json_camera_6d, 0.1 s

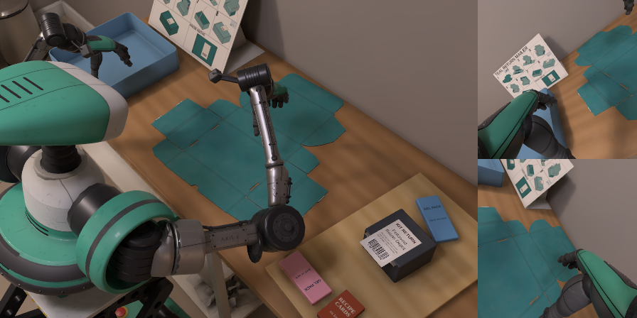R 64 -108 1384, 5 73 69, 32 -66 67, 96, tips 15 -12 123, 21 106 124, 4 106 125, -13 107 122, -28 104 102. L -349 -237 1486, 7 65 76, -70 57 -43, 96, tips 15 12 123, 21 -106 124, 4 -106 125, -13 -107 122, -28 -104 102. Base. Camera 1157, -6 -65 -76
{"right": {"position": [0.064, -0.108, 1.384], "rotation": [-0.944, -0.186, 0.271, 0.324, -0.663, 0.675], "gripper": 0.096, "thumb": [0.015, -0.012, 0.123], "index": [0.021, 0.106, 0.124], "middle": [0.004, 0.106, 0.125], "ring": [-0.013, 0.107, 0.122], "little": [-0.028, 0.104, 0.102]}, "left": {"position": [-0.349, -0.237, 1.486], "rotation": [0.715, 0.500, -0.489, -0.696, 0.575, -0.430], "gripper": 0.096, "thumb": [0.015, 0.012, 0.123], "index": [0.021, -0.106, 0.124], "middle": [0.004, -0.106, 0.125], "ring": [-0.013, -0.107, 0.122], "little": [-0.028, -0.104, 0.102]}, "base": [0.000, 0.000, 0.000]}

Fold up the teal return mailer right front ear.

{"right": {"position": [0.071, -0.057, 1.371], "rotation": [-0.998, 0.013, 0.069, 0.042, -0.679, 0.733], "gripper": 0.096, "thumb": [0.015, -0.012, 0.123], "index": [0.021, 0.106, 0.124], "middle": [0.004, 0.106, 0.125], "ring": [-0.013, 0.107, 0.122], "little": [-0.028, 0.104, 0.102]}, "left": {"position": [-0.349, -0.237, 1.486], "rotation": [0.715, 0.500, -0.488, -0.696, 0.575, -0.430], "gripper": 0.096, "thumb": [0.015, 0.012, 0.123], "index": [0.021, -0.106, 0.124], "middle": [0.004, -0.106, 0.125], "ring": [-0.013, -0.107, 0.122], "little": [-0.028, -0.104, 0.102]}, "base": [0.000, 0.000, 0.000]}
